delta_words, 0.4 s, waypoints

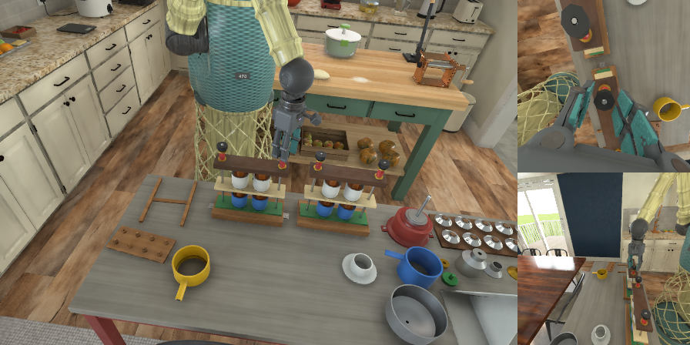R 116 540 724, 0 100 1, -58 1 -82, 42. Camera 1674, 5 66 75, 100 -7 0

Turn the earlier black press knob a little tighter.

R left 10 up 35 away 1 ccw 20
